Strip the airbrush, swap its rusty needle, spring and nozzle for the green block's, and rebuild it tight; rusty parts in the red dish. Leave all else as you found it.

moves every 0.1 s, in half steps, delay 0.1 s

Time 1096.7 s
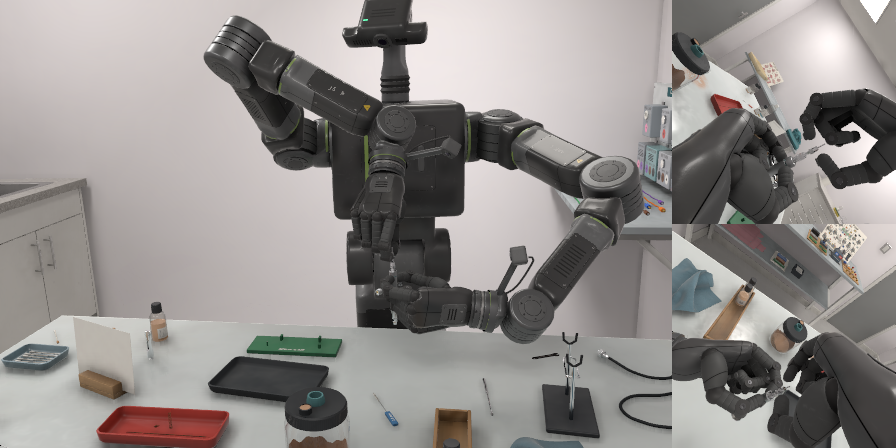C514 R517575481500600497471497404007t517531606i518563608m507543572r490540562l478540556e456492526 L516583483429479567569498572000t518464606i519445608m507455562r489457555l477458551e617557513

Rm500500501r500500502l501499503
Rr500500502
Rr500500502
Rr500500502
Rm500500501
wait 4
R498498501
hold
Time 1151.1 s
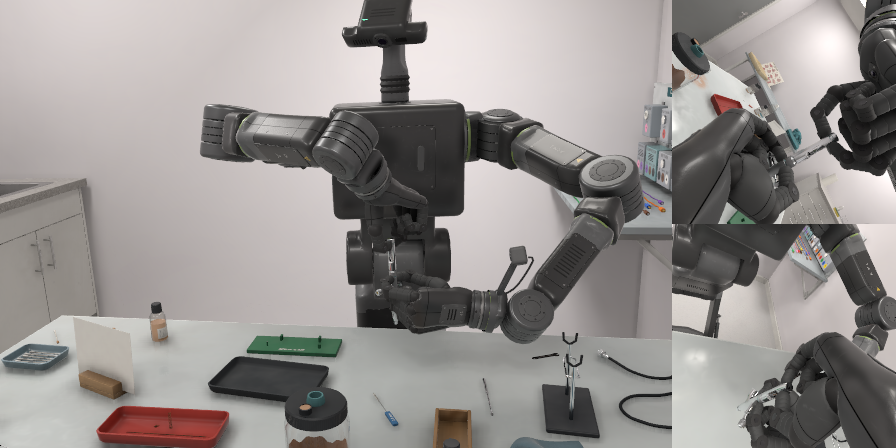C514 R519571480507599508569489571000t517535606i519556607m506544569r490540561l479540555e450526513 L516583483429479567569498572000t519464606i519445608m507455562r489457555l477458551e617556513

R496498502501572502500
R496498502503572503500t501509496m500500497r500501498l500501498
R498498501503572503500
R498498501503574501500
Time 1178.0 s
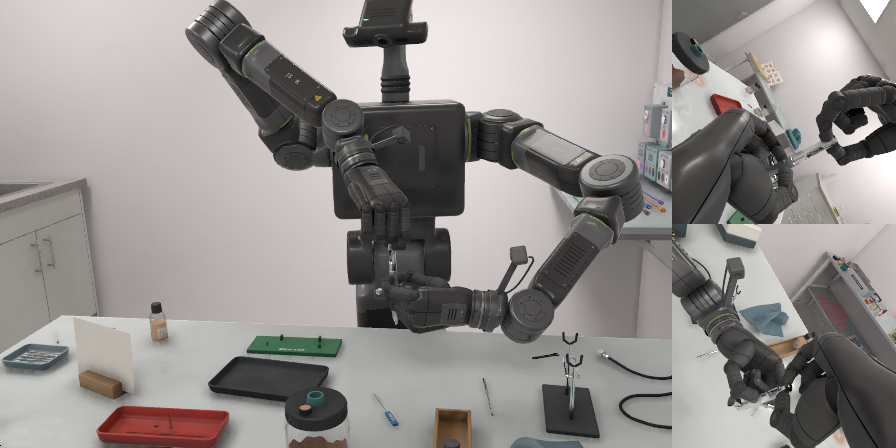C514 R518571480504600498540497408001t517535606i519556608m507545563r490543555l478542551e447483537 L516583483429479567569498572000t518464606i519445608m507455562r489457555l477458551e616556513

R499498503501574502500e536518467
R500498504501572502500
R501498506502572504500e563502479
R501496506502562504500e544518472
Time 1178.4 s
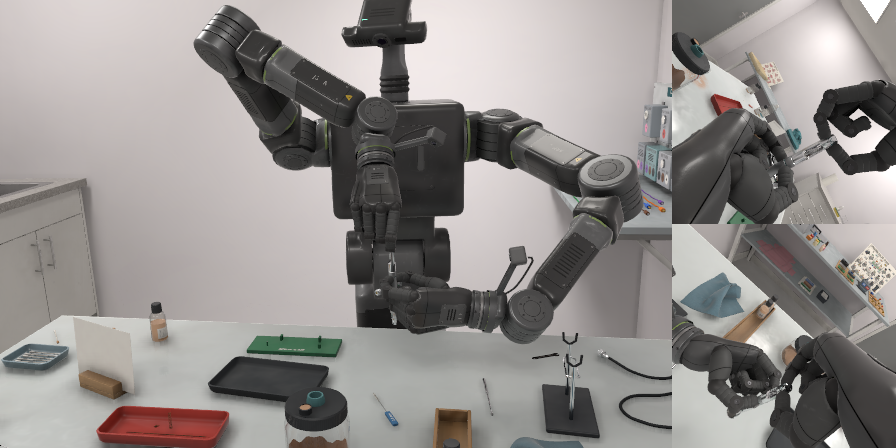C514 R517572480501600497488498401001t517535606i519556608m507545563r490543555l478542551e454486531 L516583483429479567569498572000t518464606i519445608m507455562r489457555l477458551e616556513

R500498504501548502500e523532468
R498498501500526500500
hold
hold
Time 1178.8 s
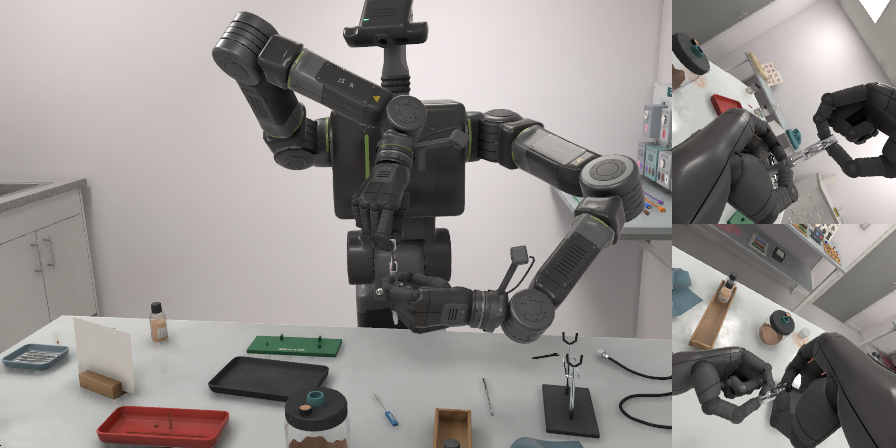C514 R517571481499600498455498411001t517535606i519556608m507545563r490543555l478542551e460490526 L516583483429479567569498572000t518464606i519445608m507455562r489457555l477458551e617556513

hold
hold
R499498503501498502500t501505498i501495498e495510493
R498498501501494502500t500501500i500499500e489516490
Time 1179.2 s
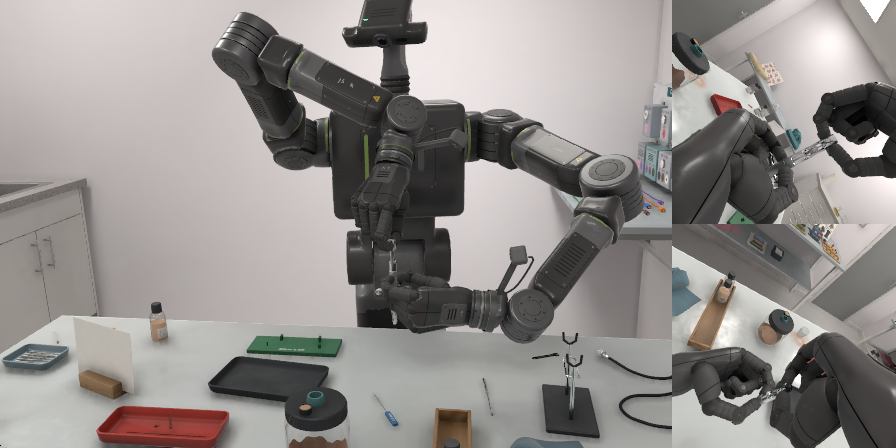C514 R517571481499600498455498411001t517535606i519556608m507545563r490543555l478542551e460490526 L516583483429479567569498572000t518464606i519445608m507455562r489457555l477458551e617556513

R498498501501482502500t500499500i500501500e474522490
R498498501500466500500t500498500i500502500
R498500501499444498500t500497500i500502499
R498498501498422496500t500497500i500503499
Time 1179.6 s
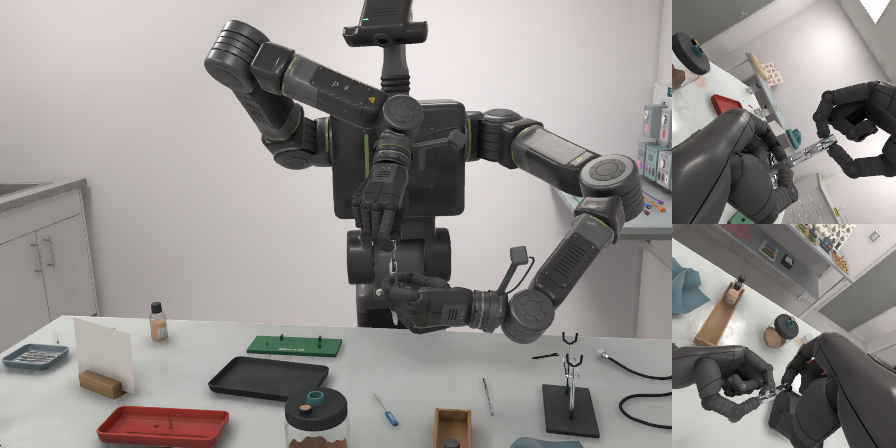C514 R517571480498600498467498406003t517533606i518558608m507545563r490543555l478542551e455494525 L516583483429479567569498572000t518464606i519445608m507455562r489457555l477458551e616556513

R498498501500406496500t500496500i499503500e404534521
R498498501500400496500t500498500i499504500m500499502r500499502l500499501
R500498500498406496500t500501500m500499506r500498504l500499504
R502498499498418495500r501496505l500499503
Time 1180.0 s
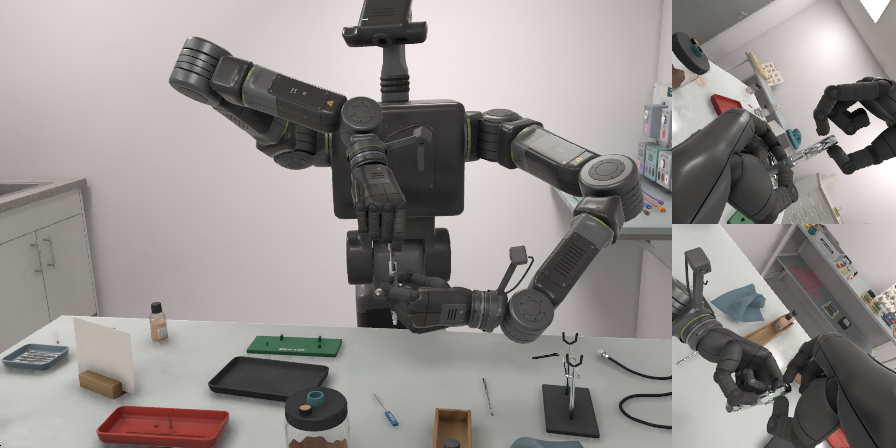C514 R517571480501600499528498404009t517529606i518561608m507545563r490543556l478541551e437500528 L516583483429479567569498572000t518464606i519445608m507455562r489457555l477458551e616556513

R504498500500424496500t500501500m499500506r500498506l501499505
R504498500500428496500m499500506r500499503l501500503
R503498503498428496500r500500502l500500503e476578485
R503498503498426496500r500500502l500500502e484606474
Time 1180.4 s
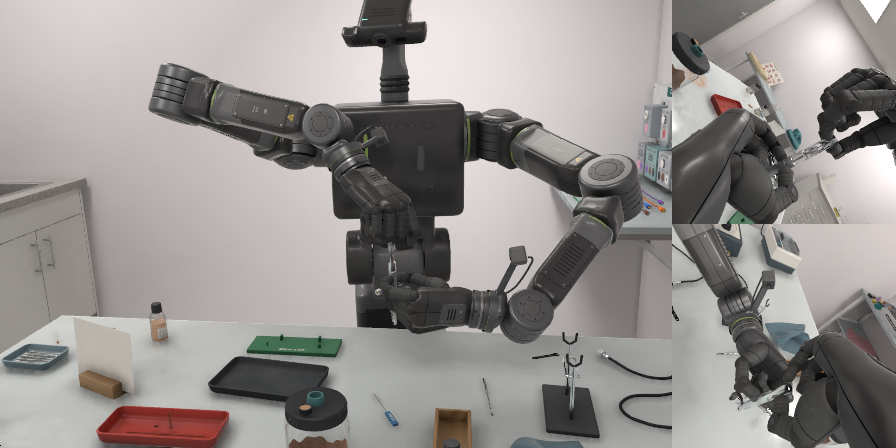C514 R518571480505600500575497434008t517531606i518563607m506544571r490540562l478540556e428510529 L516583483429479567569498572000t518464606i519445608m507455562r489457555l477458551e616556513

R501498502499418498500m500500502e501622467
R501500502498410496500r500500502e527604462
R503500503498402496500r500500502l501500501
R504498505498396496500
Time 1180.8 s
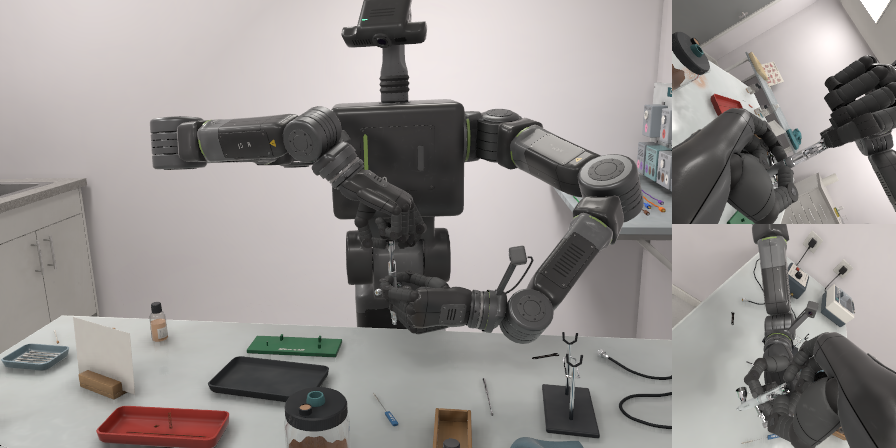C514 R518571480506600503599494485008t517531606i518563608m506543574r490540564l478540558e428532523 L516583483429479567569498572000t518464606i519445608m507455562r489457555l477458551e617556513

R505496507498392496500
R505498507498392496500l500499501e604504454
R504498505498392496500e612486461
R502498505499394498500
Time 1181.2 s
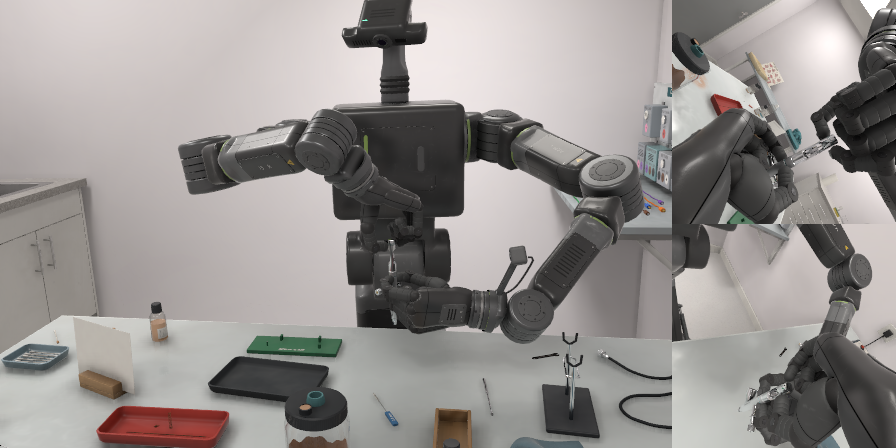C514 R519571481506600507582491556008t517531606i518563608m506543574r490540566l479540559e445538514 L516583483429479567569498572000t518464606i519445608m507455562r489457555l477458551e617556513

R501498506497410499500e603484476
R500496504497430499500e577466490 Le497500499
R498498505498440501500e565438500
R498498505498444501500e570414506
